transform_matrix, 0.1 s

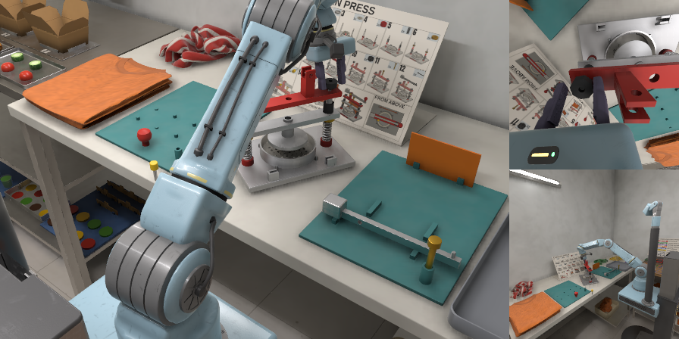R 672 135 1032, -9 -24 -97, -92 39 -1, 41. Base. Camera -248 -421 1580, 62 51 -59, 63 -78 -2
matrix: -0.375 -0.922 -0.094 0.672 -0.890 0.387 -0.241 0.135 0.258 -0.007 -0.966 1.032; gripper: 0.041
base: 0.000 0.000 0.000

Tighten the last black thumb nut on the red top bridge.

matrix: -0.387 -0.922 -0.023 0.669 -0.919 0.388 -0.074 0.136 0.078 -0.007 -0.997 1.035
